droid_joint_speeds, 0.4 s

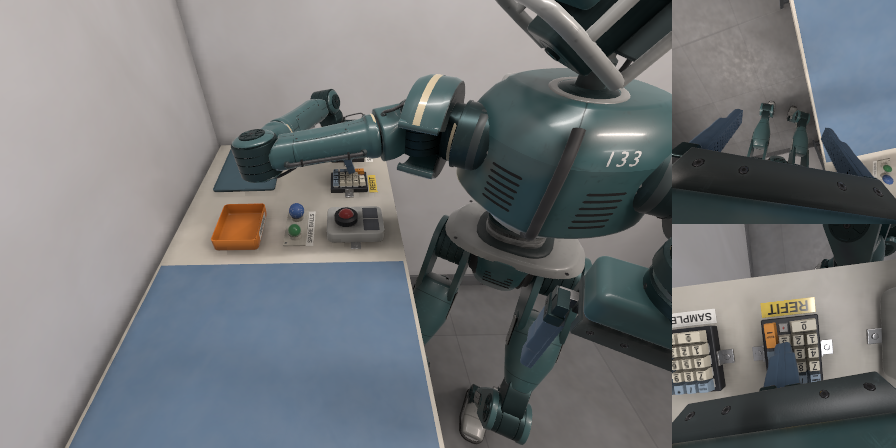R joints 80 51 105 125 83 79 58, -105 -459 48, -16 27 -95, 81 59 3, 0. L joints 119 26 -92 96 -63 98 -108, 411 69 276, 0 0 -100, 0 -100 0, 110. Torso joints 372. Base. Camera 633 -68 586, -63 -39 -67, -50 87 -3

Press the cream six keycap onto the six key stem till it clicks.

[0.00, 0.00, 0.07, -0.02, 0.03, -0.05, 0.03, 1.00, 0.00, -0.01, 0.00, -0.01, 0.00, 0.00, 0.00, 0.00, -0.001, 0.000, 0.000, 0.000]
